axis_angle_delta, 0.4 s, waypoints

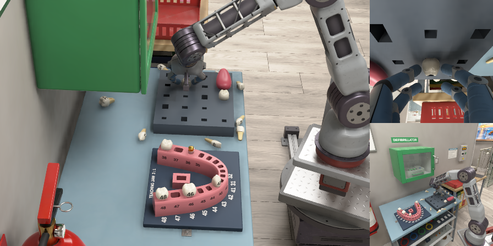R 441 -494 66, -56 -25 -79, 41 -91 0, 32, tips 18 -24 147, 18 24 147, -18 25 147, -18 -26 147. Base. Camera 1925 143 1100, -73 -32 -60, -41 91 3

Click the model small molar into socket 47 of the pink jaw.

position: 0.0 0.0 -0.3; rotation: -0.06 -1.00 0.07 0.1; gripper: 1.1; thumb: 0.0 0.6 0.0; index: 0.0 -1.0 -0.2; middle: 0.0 -0.8 -0.1; ring: 0.0 0.8 -0.1
base: 0.0 0.0 0.0
